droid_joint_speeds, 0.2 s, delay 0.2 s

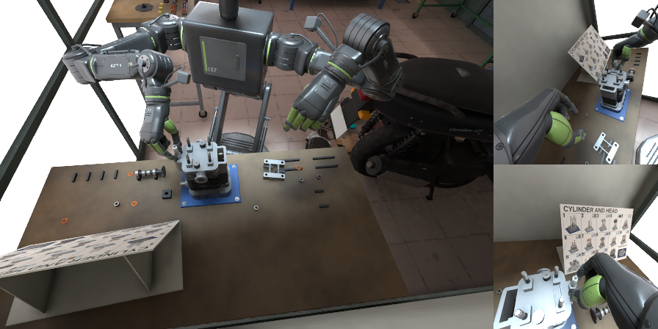R joints 93 29 -73 110 59 -87 101, 506 -11 989, 11 41 -91, 97 -25 0, 2, tips 12 34 124, 17 58 126, 7 45 63, -10 43 56, -22 42 51. L joints 96 70 -51 109 105 -91 29, 403 273 1090, -8 -24 -97, -94 34 -1, 17, tips 15 -24 125, 15 -69 125, 6 -43 75, -10 -40 66, -21 -39 60. Torso joints 298. Base. Camera 822 246 1498, -54 -10 -83, -24 97 3

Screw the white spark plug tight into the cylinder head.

[0.00, 0.00, 0.00, 0.00, 0.00, 0.00, 0.00, 0.92, 0.002, -0.024, 0.001, 0.000, 0.029, 0.002, 0.000, 0.000, 0.000, 0.000, 0.000, 0.000, 0.000, 0.000, 0.000, 0.00, 0.00, 0.00, 0.00, 0.00, 0.00, 0.00, 0.82, 0.000, 0.000, 0.000, 0.000, 0.000, 0.000, 0.000, 0.000, 0.000, 0.000, 0.000, 0.000, 0.000, 0.000, 0.000, 0.000, 0.000, 0.000, 0.00]
